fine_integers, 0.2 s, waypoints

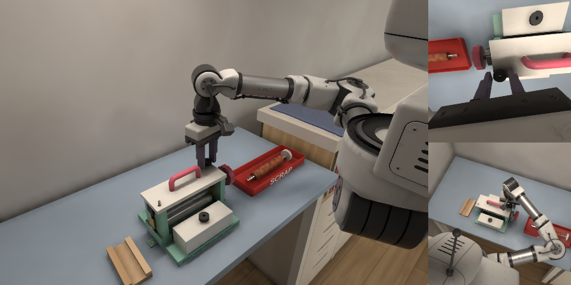R 646 -22 149, 0 0 -100, -13 99 0, 34. Base. Camera 182 360 555, 65 -57 -50, -66 -75 0
64616,-2175,14940,-2016,31306,32,3419,0,0,0

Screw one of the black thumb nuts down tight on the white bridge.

64577,-2130,14996,-3789,31153,45,19,-19,-2,1
